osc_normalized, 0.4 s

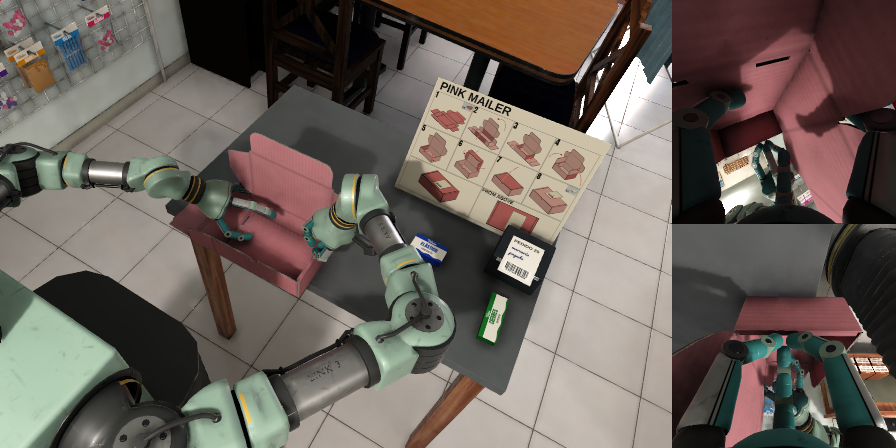R 552 -130 889, 1 34 -94, -88 45 16, 5, tips 0 -10 146, 9 6 146, -9 5 146. L 569 44 854, 46 -69 -56, 82 57 -2, 104, tips 0 62 147, 48 -28 146, -54 -31 147. Base. Camera 30 -412 1753, 55 26 -80, 51 -86 7

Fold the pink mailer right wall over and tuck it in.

[-0.001, 0.006, -0.077, 0.000, 0.000, 0.000, 0.93, 0.000, 0.001, -0.003, -0.001, -0.006, 0.003, 0.014, -0.007, -0.007, -0.001, 0.007, 0.000, 0.000, 0.000, 0.000, -0.87, 0.000, 0.000, 0.000, 0.000, 0.000, 0.000, 0.000, 0.000, 0.000, 0.000, 0.001, 0.001]
